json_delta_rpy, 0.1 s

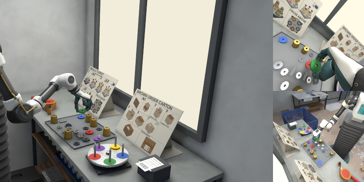R 474 -367 163, 0 0 -100, 90 -44 -1, 43, tips 14 14 125, 24 72 125, 6 72 125, -10 41 61, -22 40 55. Base. Camera -786 -1403 827, 84 45 -31, 49 -87 7

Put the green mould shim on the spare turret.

{"arm": {"position": {"x": -9.1, "y": -14.6, "z": -0.5}, "rotation": {"roll": 0.3, "pitch": 0.2, "yaw": -4.0}, "grip": 0.29}}
